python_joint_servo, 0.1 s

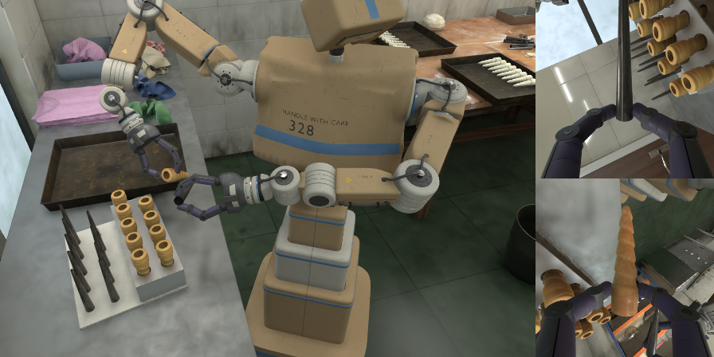R joints 19 127 -50 123 -9 48 24, 262 -390 185, 24 67 -70, -34 74 58, 25, tips 0 -21 145, 0 21 146. L joints 76 -8 -81 74 -15 -8 54, 423 -276 256, 22 -96 -19, 30 25 -92, 14, tips 0 15 146, 0 -15 146. Torso joints 494. Base. Camera 1025 70 863, -75 -19 -63, -24 97 0
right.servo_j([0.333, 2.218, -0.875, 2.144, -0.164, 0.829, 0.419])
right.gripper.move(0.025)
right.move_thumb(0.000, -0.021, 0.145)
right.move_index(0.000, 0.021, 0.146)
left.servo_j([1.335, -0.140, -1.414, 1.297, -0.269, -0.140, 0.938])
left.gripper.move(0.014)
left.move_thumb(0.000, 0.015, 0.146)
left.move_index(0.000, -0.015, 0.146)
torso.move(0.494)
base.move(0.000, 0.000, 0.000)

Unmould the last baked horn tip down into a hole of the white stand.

right.servo_j([0.460, 2.247, -1.073, 2.171, -0.067, 0.758, 0.325])
right.gripper.move(0.010)
right.move_thumb(0.000, -0.017, 0.144)
right.move_index(0.000, 0.014, 0.144)
left.gripper.move(0.000)
left.move_thumb(0.000, -0.001, 0.139)
left.move_index(0.000, 0.006, 0.137)
